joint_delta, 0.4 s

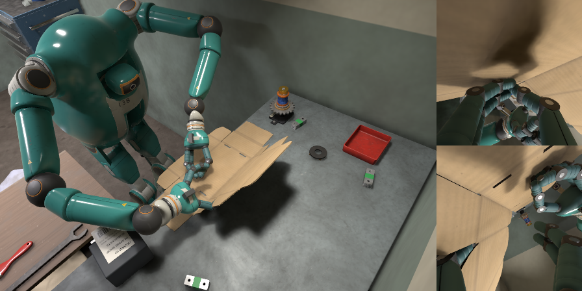R joints 50 52 -33 68 -49 60 38, 585 -185 921, 25 91 -34, -80 39 46, 88, tips 0 -56 145, 12 49 146, -12 49 147. L joints 94 30 -103 94 8 -20 -22, 504 -146 871, 40 -73 -55, 91 27 30, 0, tips 0 9 144, 12 2 141, -12 -4 146. Torso joints 472. Base. Camera 896 -593 1614, -38 57 -72, 88 46 -10

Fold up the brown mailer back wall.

R549482500418455705167523t500488500i500511500m500511500 L488497499487492503497500t500501500i500491505m500500500 T499 B500500500
